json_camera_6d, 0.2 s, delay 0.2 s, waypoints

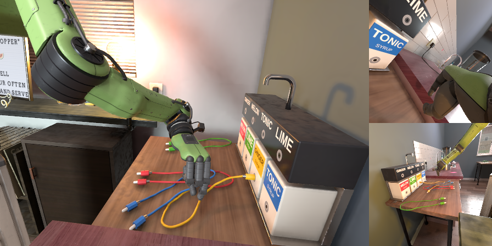R 28 158 431, -2 99 -10, 39 -9 -92, 9, tips 16 30 123, 16 63 124, 7 43 73, -10 40 65. Base. Camera 393, 5 -94 -34
{"arm": {"position": [0.028, 0.158, 0.431], "rotation": [0.919, 0.054, 0.391, 0.394, -0.086, -0.915], "gripper": 0.009, "thumb": [0.016, 0.030, 0.123], "index": [0.016, 0.063, 0.124], "middle": [0.007, 0.043, 0.073], "ring": [-0.010, 0.040, 0.065]}, "base": [0.000, 0.000, 0.000]}

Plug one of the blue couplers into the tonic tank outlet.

{"arm": {"position": [-0.010, 0.177, 0.435], "rotation": [0.820, 0.186, 0.541, 0.555, -0.028, -0.832], "gripper": 0.007, "thumb": [0.015, 0.026, 0.124], "index": [0.015, 0.068, 0.125], "middle": [0.007, 0.043, 0.074], "ring": [-0.010, 0.041, 0.065]}, "base": [0.000, 0.000, -0.001]}
